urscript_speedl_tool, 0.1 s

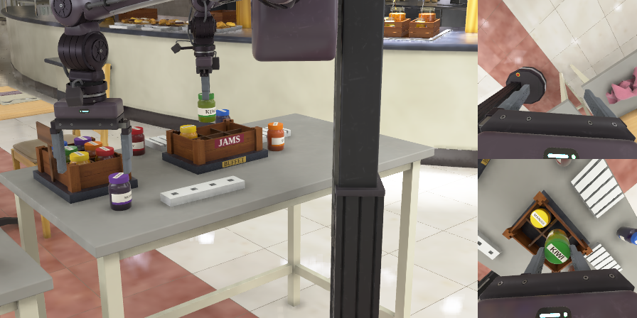R -110 385 1951, 1 100 -1, 0 1 100, 49. L -267 341 1089, 0 100 0, -99 0 10, 110. Base. Camera 586, -1 29 96, 100 2 0

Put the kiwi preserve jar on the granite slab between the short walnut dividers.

speedl(in_tool([0.005, -0.001, 0.008, 0.00, 0.07, 0.06]), a=5) # right
rq_move(168) # right
speedl(in_tool([0.002, 0.004, 0.002, 0.00, 0.00, 0.00]), a=5) # left
rq_move(0) # left
set_base([0.000, 0.000, 0.00])
